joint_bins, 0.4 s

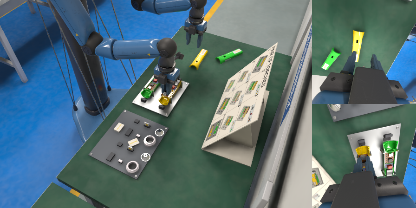R joints -15 14 92 0 -105 101, 503 -101 77, 0 0 -100, -100 -8 0, 13. L joints 1 5 108 0 -113 -86, 455 223 101, 0 0 -100, -100 -9 0, 46. Torso joints 717. Base. Camera 943 -801 940, -38 54 -75, 83 56 -2

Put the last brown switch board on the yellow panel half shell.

112 131 111 114 138 142 22 128 128 128 128 128 128 124 128 128 128 128
